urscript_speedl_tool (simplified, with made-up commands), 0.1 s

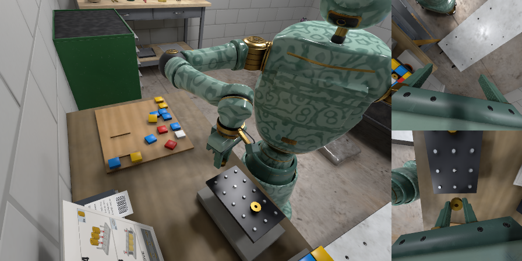R 112 471 399, 0 100 0, -70 0 -72, 27. L 612 368 142, 0 100 0, 92 0 -40, 110. Base. Camera 625, 5 67 74, 100 -7 0

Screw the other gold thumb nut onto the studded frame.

right: speedl(in_tool([0.127, 0.062, -0.003, 0.06, -0.05, -0.69]), a=5)
right: rq_move(254)
left: speedl(in_tool([0.000, 0.000, 0.000, 0.00, 0.00, 0.00]), a=5)
left: rq_move(0)
set_base([0.000, 0.000, 0.00])
